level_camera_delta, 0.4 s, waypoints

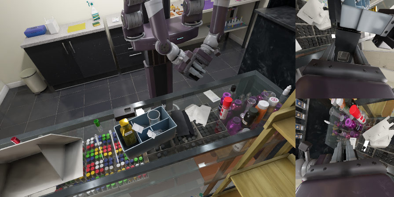R 197 491 630, 76 64 -14, -58 55 -60, 14. L 164 530 690, -61 61 -51, -76 -63 15, 55. Base. Camera 682, -8 70 71, 99 11 0

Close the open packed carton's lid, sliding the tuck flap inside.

R498501500466471506500 L500500500500500500496
